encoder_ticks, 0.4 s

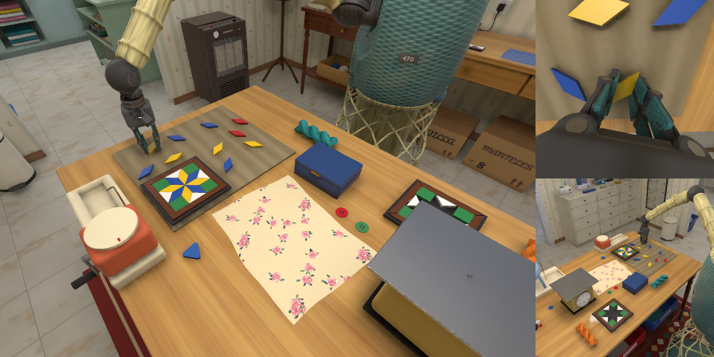R joints 135 52 0 83 -48 -50 -55, 698 -708 33, 0 0 -100, 74 -67 0, 27. Torso joints 604. Base. Camera 1185 -66 577, -64 -29 -71, -40 92 -1
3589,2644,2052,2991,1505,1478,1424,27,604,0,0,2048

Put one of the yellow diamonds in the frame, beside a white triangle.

3648,2626,2034,3044,1494,1467,1462,21,604,0,0,2048
